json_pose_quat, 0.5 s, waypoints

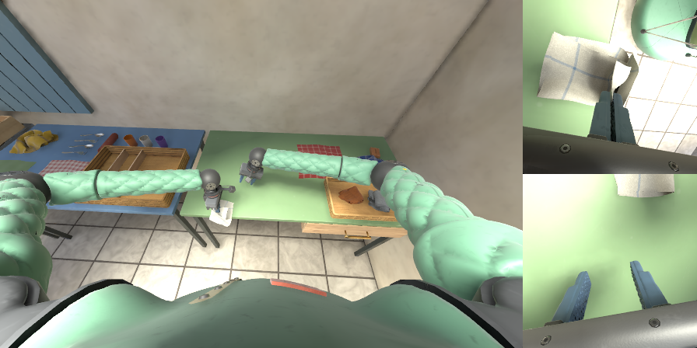R 682 83 894, 2 33 -94, 5 94 33, 50. L 520 214 885, -15 1 -99, -99 5 15, 2. Base. Head 0 52. Camera 140 3 1666, 61 0 -79, 0 -100 0
{"right": {"position": [0.682, 0.083, 0.894], "rotation": [0.006, 0.024, 0.986, 0.166], "gripper": 0.050}, "left": {"position": [0.520, 0.214, 0.885], "rotation": [0.054, 0.687, -0.723, -0.055], "gripper": 0.002}, "base": [0.000, 0.000, 0.000], "head": [0.001, 0.908]}

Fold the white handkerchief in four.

{"right": {"position": [0.681, 0.083, 0.894]}, "left": {"position": [0.542, 0.213, 0.868], "rotation": [0.118, 0.679, -0.714, -0.122], "gripper": 0.000}, "head": [0.003, 0.908]}
